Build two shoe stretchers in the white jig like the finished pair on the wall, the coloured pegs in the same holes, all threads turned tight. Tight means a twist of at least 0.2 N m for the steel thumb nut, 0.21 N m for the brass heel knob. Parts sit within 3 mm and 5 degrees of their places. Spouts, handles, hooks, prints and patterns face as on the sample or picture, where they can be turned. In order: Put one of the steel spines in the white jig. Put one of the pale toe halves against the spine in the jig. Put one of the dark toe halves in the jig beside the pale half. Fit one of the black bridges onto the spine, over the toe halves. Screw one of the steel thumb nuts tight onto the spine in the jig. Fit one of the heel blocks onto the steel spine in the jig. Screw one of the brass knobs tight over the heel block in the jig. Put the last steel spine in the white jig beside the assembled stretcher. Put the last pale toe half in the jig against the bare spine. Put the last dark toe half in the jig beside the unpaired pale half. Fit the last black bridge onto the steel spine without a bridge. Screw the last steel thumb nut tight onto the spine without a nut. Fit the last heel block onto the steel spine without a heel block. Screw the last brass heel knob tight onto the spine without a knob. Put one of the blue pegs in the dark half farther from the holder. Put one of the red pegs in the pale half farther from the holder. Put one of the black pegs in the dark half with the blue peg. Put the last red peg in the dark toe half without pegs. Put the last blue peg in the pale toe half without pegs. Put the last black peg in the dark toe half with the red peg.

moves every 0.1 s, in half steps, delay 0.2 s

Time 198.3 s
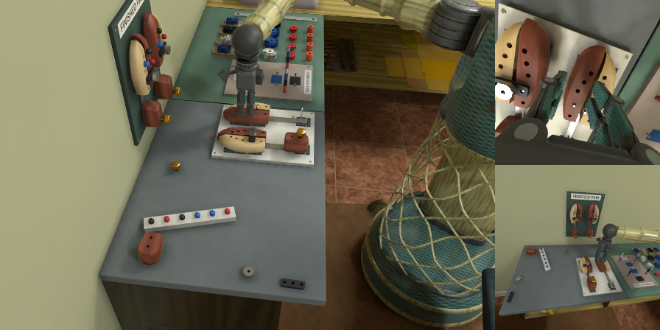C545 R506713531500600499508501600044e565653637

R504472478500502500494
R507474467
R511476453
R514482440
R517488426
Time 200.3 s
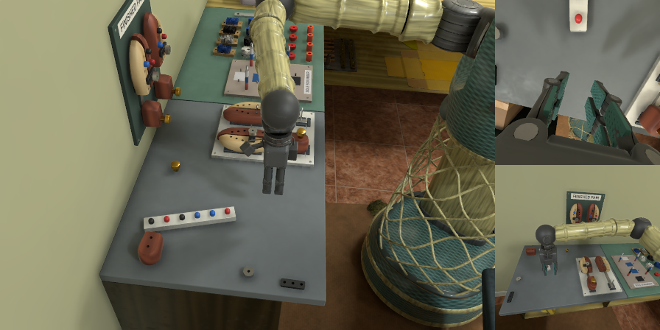C545 R525704434500600501511499599038e526644550

R523526382e505510389
R523528392e509508400
R520530406e513508413
R516528420498502502500e513514425
R512526431e514516438
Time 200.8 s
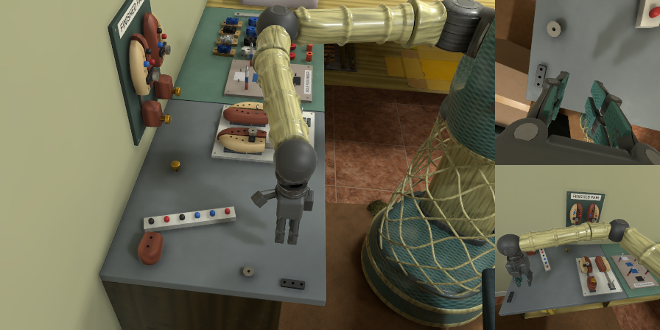C545 R531710405501600501512499599038e528646525

R510524447e511510453
R510526461e510514461
R505508473e506502479
R505510485e503508486
hold
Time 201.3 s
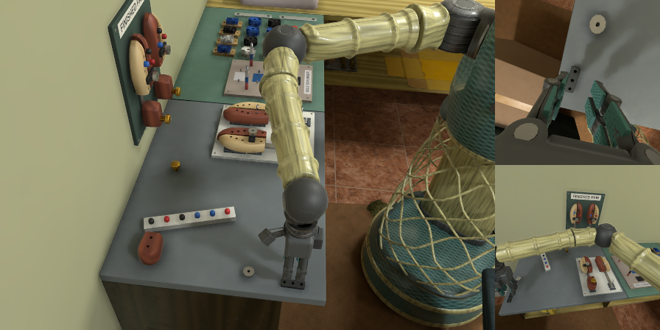C545 R534717386500600500513500599038e532649506

hold
R502504502
hold
hold
R504504501
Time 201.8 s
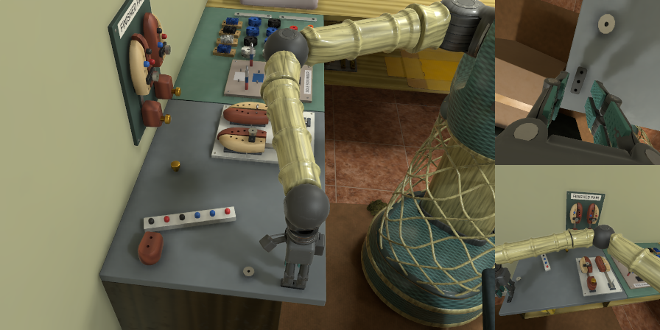C545 R534718385500600500513500599038e532650505

R504510503
R502518502500502500500
R500526502
R502532502
R502534500
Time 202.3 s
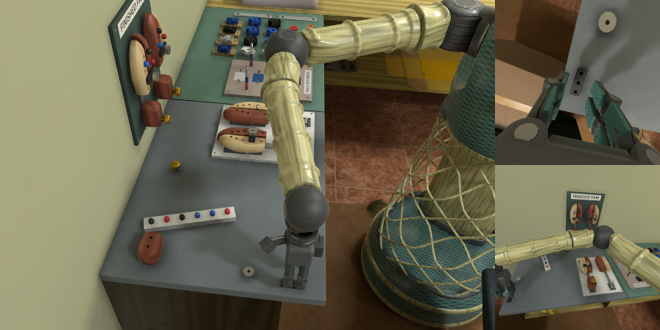C545 R534721385500600500513500599038e532651505

R504530499e500518500
R504528501e500518502
R502522500e500512502
R500512500e500504502
Re499504504
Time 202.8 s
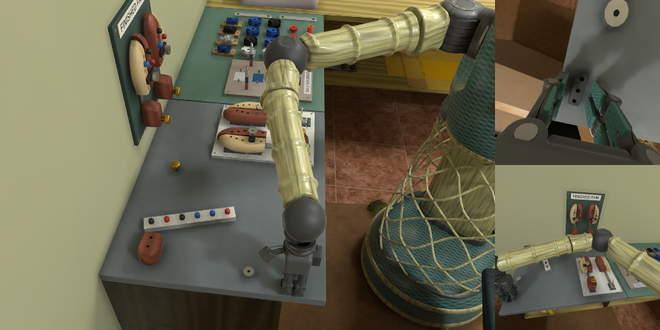C545 R534729386500600500513500599038e532655505

hold
R502502500500500500461
hold
hold
hold
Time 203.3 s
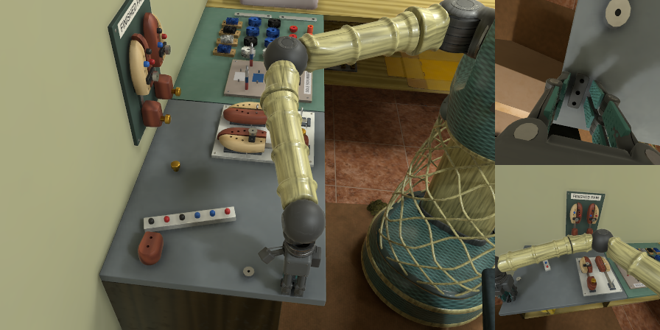C545 R534730386500600500514500599025e532655505

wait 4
R502496500
R502488500
R503474505
R502464511502496500500
R500454522502492500500e493480527
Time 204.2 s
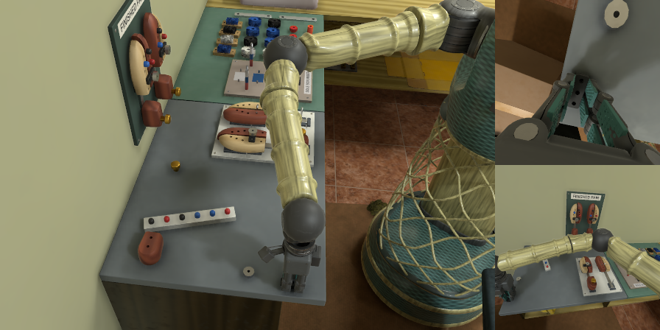C545 R534727386500600500514500599020e532654506

R497446534500490500500e488482540
R496444552500484500500
R493444568500480500500
R492448582500476500500e484478582
R491450596500470500500e485484595
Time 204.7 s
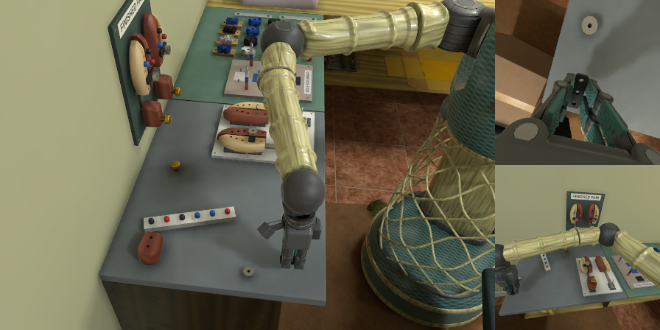C545 R533713397500600500501500600020e529647518

R488460612502466498500e489484610
R488470622502462498500e494488625
R487480630502460498500e499498630
R486492634502460500500e506502636
R486498634502460500500e513504639
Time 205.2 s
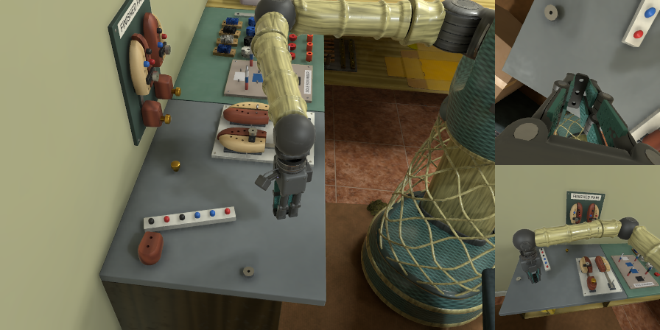C545 R529703428500600499469500595020e526644548

R486500632502458498500e520512634
R486500632502458498500
R486502634502458498500
R488502634502460498500
R486500634500460500500
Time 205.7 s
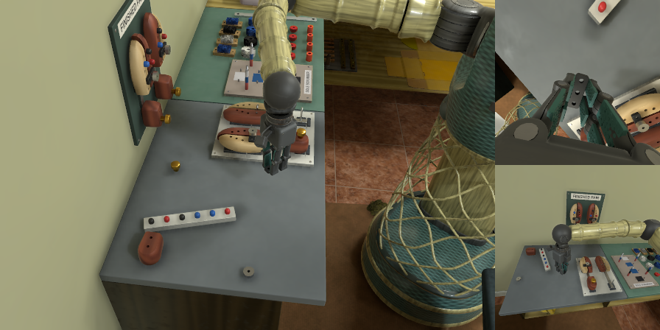C545 R524703464500600499435500576020e533646584

R486500634500458500500
R486502636502458500500
R486502632502460500500
R485504628502460498500
R489506620502464498500
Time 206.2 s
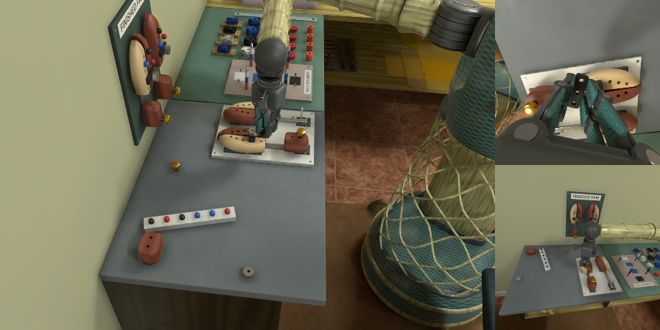C545 R519703501500600499412500547020e549649617

R489506610502468500500
R490506592502472500500
R493506576500476500500e552506555
R494506560500480500500
R497504548502484500500
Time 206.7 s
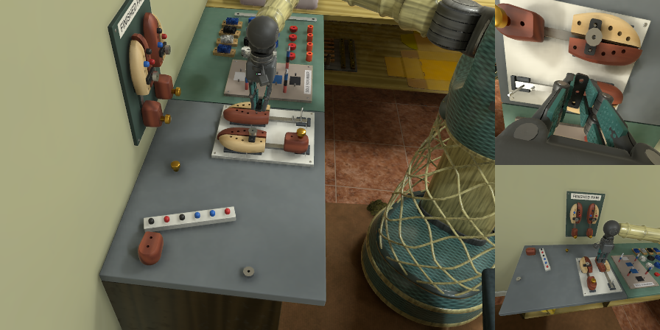C545 R516705528500600499402500519020e566653638

R498502530502490500500
R498504518
R500502508500498500500
hold
hold
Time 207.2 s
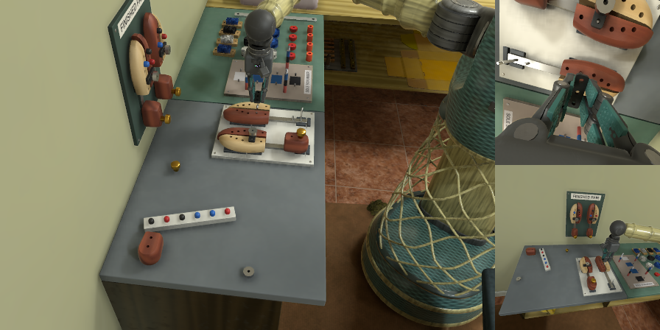C545 R515706536500600500401500511020e571653642

hold
R500502498
R501504496
R502508498502500502500
R502512498
R502514498
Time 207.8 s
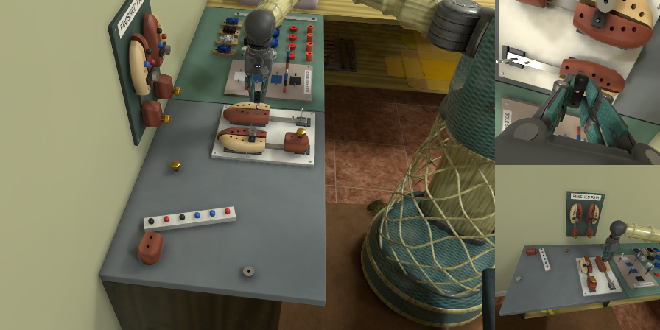C545 R515706536501600500401501510020e571653642

R500516498
R502518498
R502518500
R502518500
R502516500
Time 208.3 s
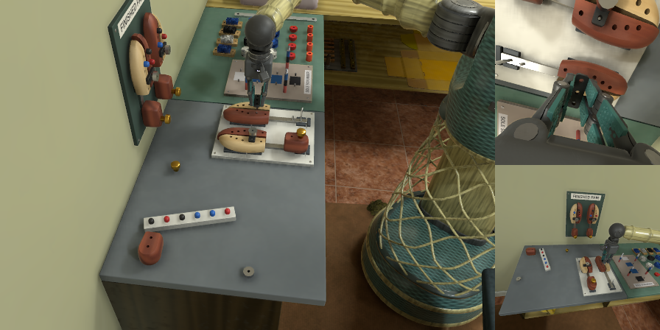C545 R515710536500600501401499510020e571653642

R502514498
R502512498
R502508498
R502506500
R502504500
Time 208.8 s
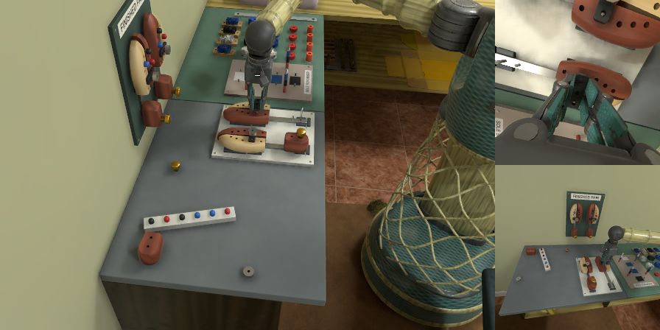C545 R515714536500600500401500510020e571654642

hold
R502500498
hold
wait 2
R502504498
R502506500
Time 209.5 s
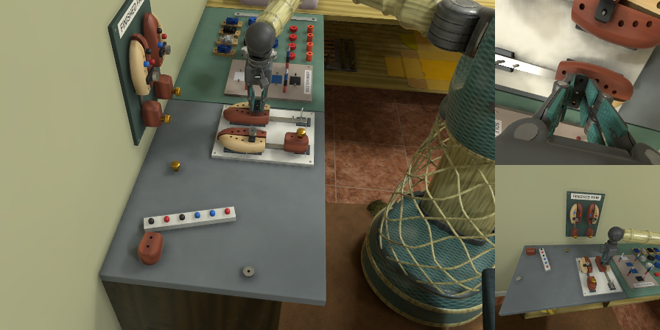C545 R515715536500600500401499510020e571654642

R502510500
R502510498
R502510498
R500508498
hold
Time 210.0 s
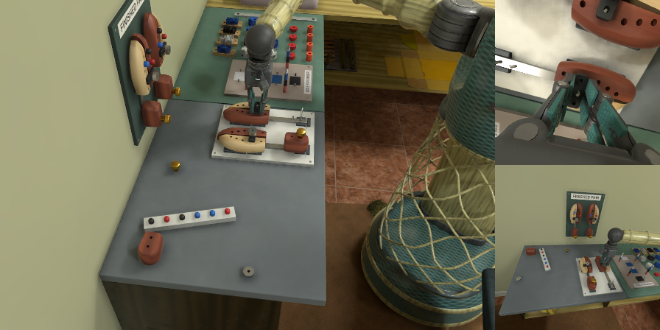C545 R515717536500600501401499510020e571654642

R502502498500500500511
hold
hold
R502502500
hold
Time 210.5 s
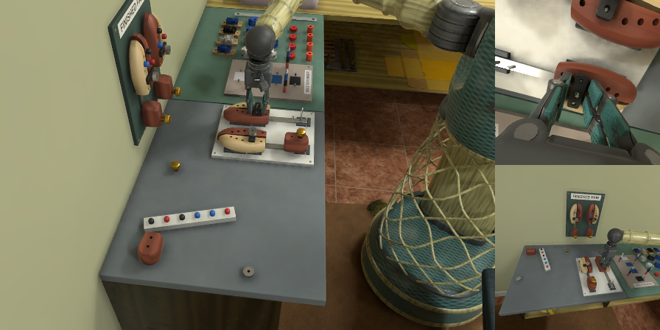C545 R515717536500600500401500510030e571654642

hold
R502496498
R502490498
R502480498
R502474498
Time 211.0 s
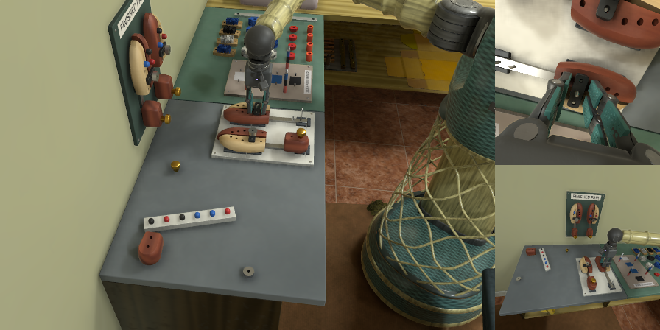C545 R515717536500600500401500510031e571654642

R502472490500498500500
R502472478500498500513
R499470463500496500500
R498470449500496500500
R499474435500494500500
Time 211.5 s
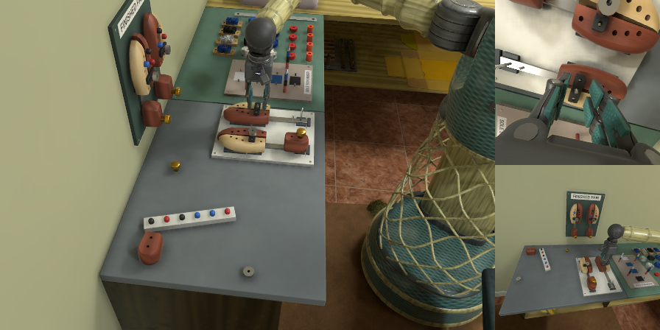C545 R515710533500600500400500509040e570653641

R497478420500494500500
R497486404500492500500
R497494389500490500500
R496498377500490500500
R495498369500490502500
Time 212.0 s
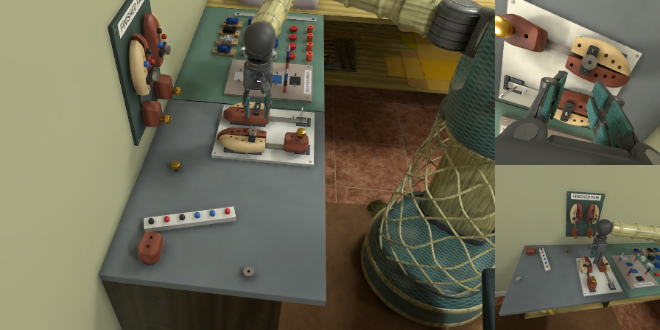C545 R513704509500600500400500502044e552650622

R496500365500488502500e436490392
R496500367498488500500
R496500367498488500500
R495500369498490502500
R496502367498490502500e464494383
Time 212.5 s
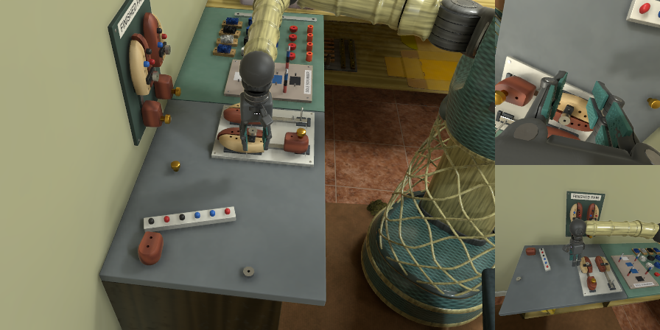C545 R512703472500600501400501491044e535646590

R494502366500488502500e470502382
R494506366500488502500
R495512369498488502500
R495520371498488502500e491504380
R494526373498490502500e497516381
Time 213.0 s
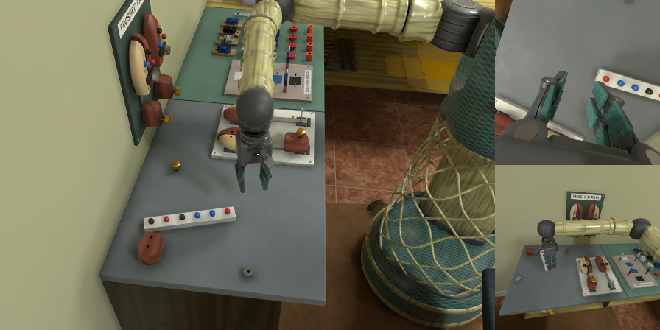C545 R510705435500600501402501481044e527644554

R495530379498490502500e502518384
R495532393498490502500
R495530409498492502500
R497528424498494502500
R498528438498496502500e511520443
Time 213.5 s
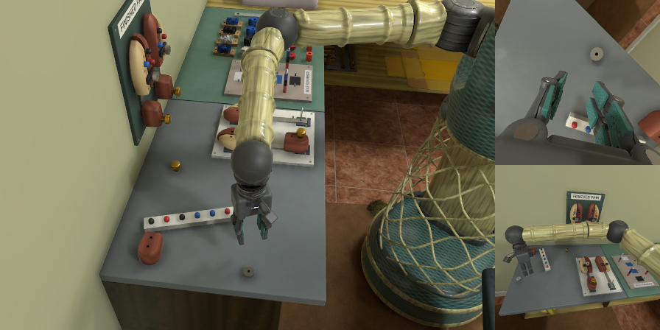C545 R509712406501600501404501472044e527647527

R497526455500496502500
R496518471
R497506483
hold
hold
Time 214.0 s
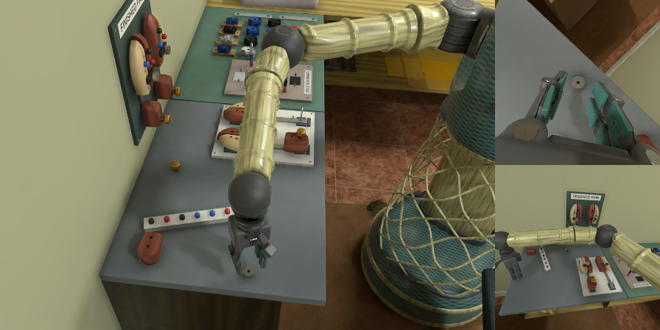C545 R508718392501600501405501469044e531650510

R502500500
hold
hold
R504504501
R502508502
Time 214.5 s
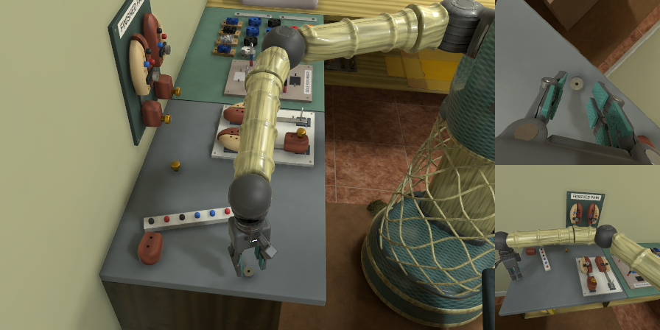C545 R508718392500600500405500469044e531650510

R502516502
R502524500
R502530500
R502528500
R504526501e500520502
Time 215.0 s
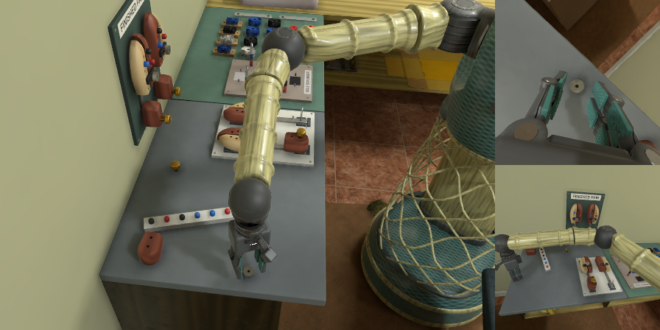C545 R508723392500600500405500469044e531652510

R504526499
R502520500
R500510500
R502504500
R504502501500498502500
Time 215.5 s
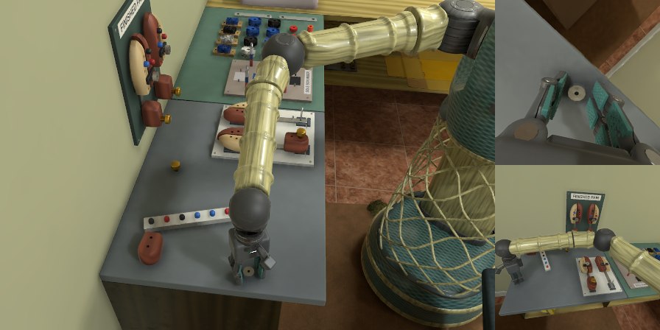C545 R508729392500600500405500469044e531656509

R502500500500498502460
R502500500500500500460
R502500500500500500460
R502500500500500500472
hold
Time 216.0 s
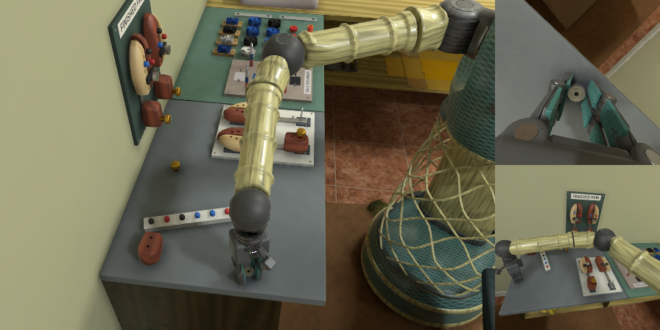C545 R508729392500600500405500468024e531655510

hold
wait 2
R504494501
R504488501
R501476504500498500500
R502466509500496500500
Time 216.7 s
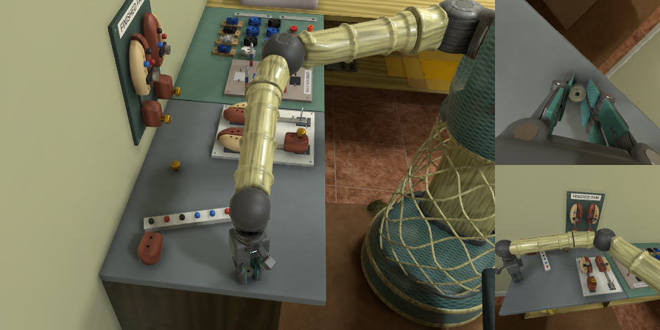C545 R508728392500600500405500468024e531655510

R504456519500492500500
R504448531500488500500e490482539
R505446548500482500500e488486553
R504448562500476500500
R505450576500470498500
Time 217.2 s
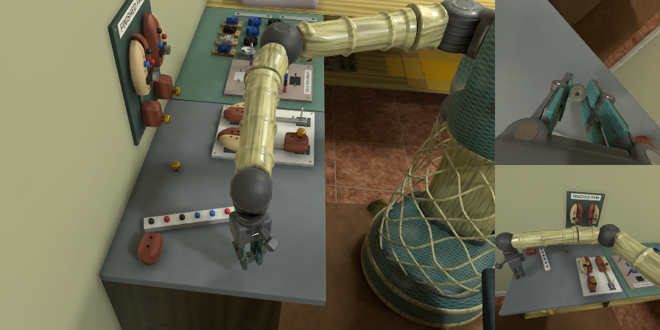C545 R508717398500600500408500461024e529651515

R507448589500466498500
R508456604500460498500e492488604
R510466616502454500500e497494620
R508480624502452498500e502496623
R508486628502450498500e509500630
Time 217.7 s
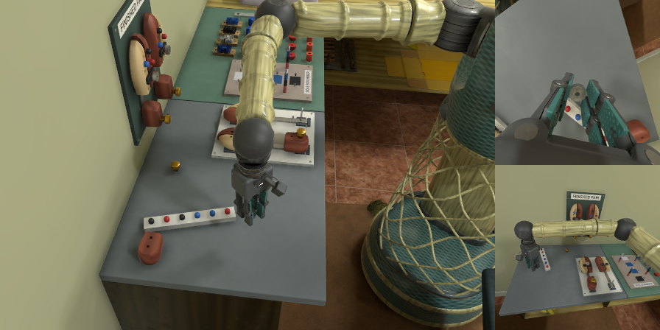C545 R509704425499600499428499430024e526645545

R509496630502448498500e515504629
R511500631502448498500e523508633
R511500631500448498500e530508628
R509500630500448498500e537512632
R509500628502450498500
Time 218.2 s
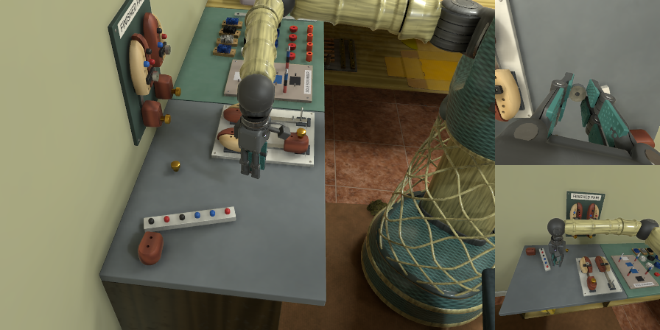C545 R511702460500600499469499405024e531646579

R509500628502450500500
R509502630502448500500
R509500632500448498500
R509498628500450498500
R508500624502452500500
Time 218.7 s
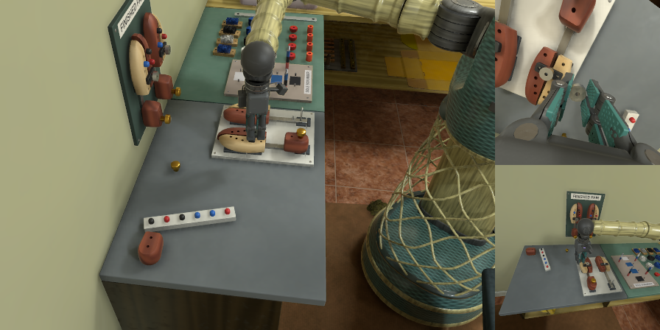C545 R512702492500600499511499401024e542648605

R508502614502454500500
R509502602502460498500
R507500587502466498500
R506500575500470500500
R505500558500476500500
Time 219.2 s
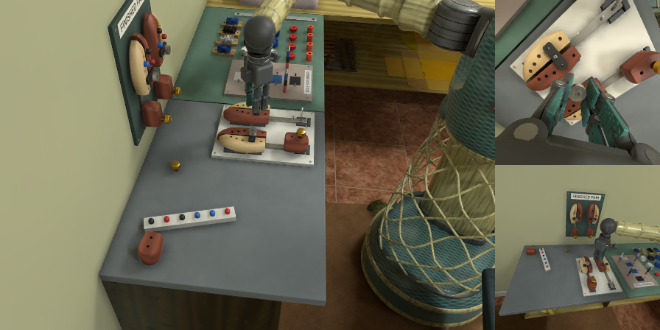C545 R514702525500600500553500415024e563652634

R504500544500482500500e534500533
R502500529502488500500
R502500519502494500500
hold
hold
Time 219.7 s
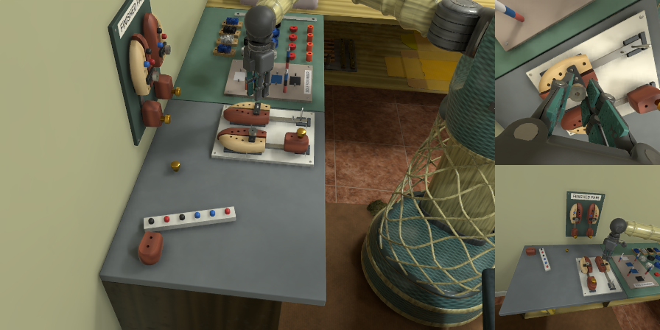C545 R515702536500600500566500425024e571653642

R502502498500500500500
hold
hold
hold
R502504498
R502510498
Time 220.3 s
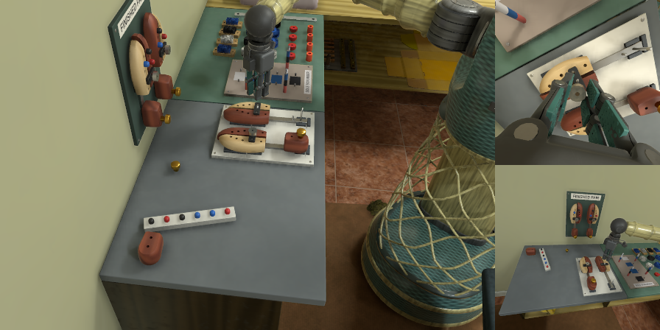C545 R515703536500600500566500425024e571653642

R502514498
R502518500
R502522500
R504522501
R502522498
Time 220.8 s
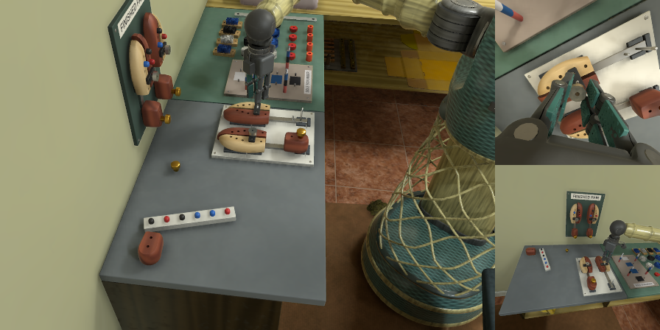C545 R515707536500600500566500425024e571653642

R502522498
R502522500
R502520500
R502516498
R502510498
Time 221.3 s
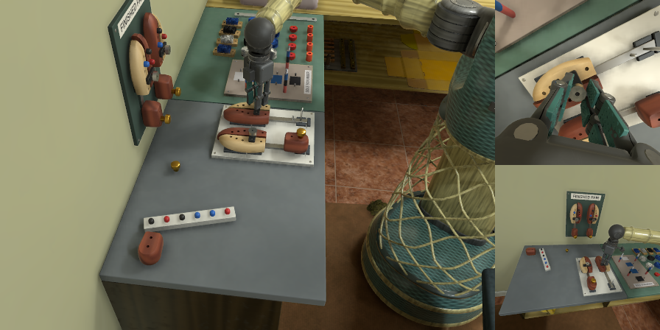C545 R515712536500600500566500425024e571653642

R502506498500504500500
R502504498500526500500
R502504498500552500500
R502504498500576500500
R502504498500594500500
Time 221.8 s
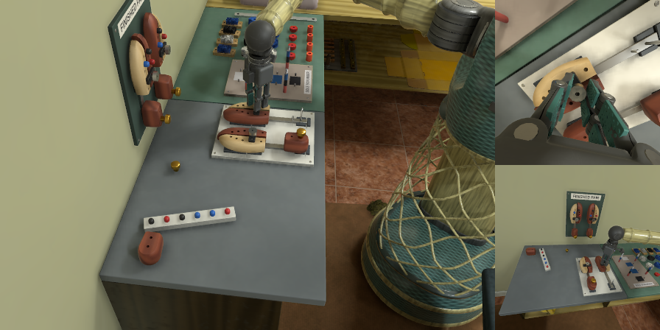C545 R515714536500600500550500413024e571654643

R502504498500602500500
R502504498500604500500
R502504498500604500500
R502504498500606500500
R502504498500606500500
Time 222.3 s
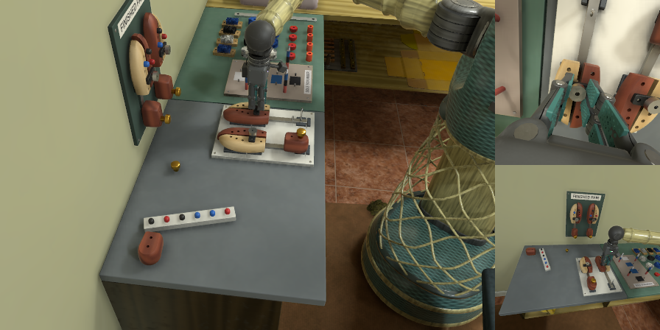C545 R515714536500600500470500405024e571654643

R502504498500604500500e502492502
R502504498500604500500
R502504498500604500500
R502504498500604500500
R502504498500604500500
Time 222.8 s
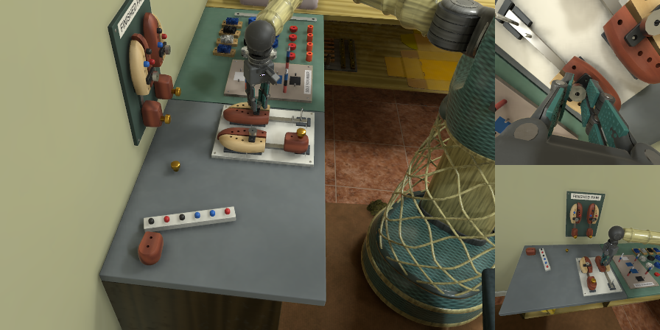C545 R515714536500600500404500471024e572653643

R502504498500604500500
R502504498500604500500
R502504498500604500500
R502504498500604500500
R502504498500606500500
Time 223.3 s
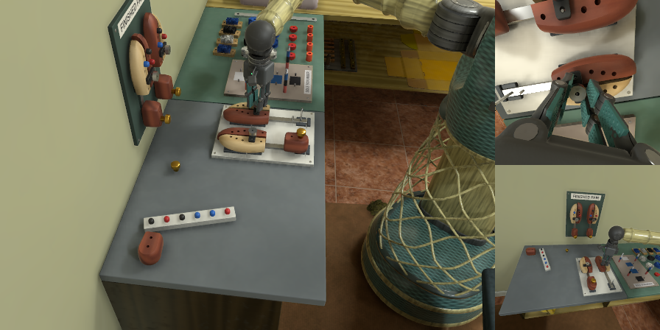C545 R515714536500600500428500570024e572654643

R502504498500604500500
R502504498500604500500
R502504498500604500500
R502504498500604498500
R502504498500604498500e500496500
